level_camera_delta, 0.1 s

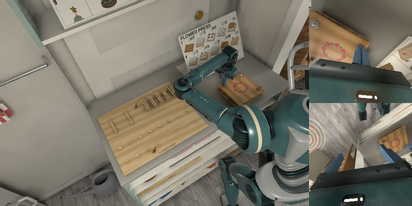R 642 658 695, 0 100 0, -99 0 -16, 110. L 287 903 807, 0 100 0, -72 0 70, 2. Base. Camera 980, -10 79 61, 99 12 0

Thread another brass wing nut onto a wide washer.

R500500500 L501500501500500500520 B500500500
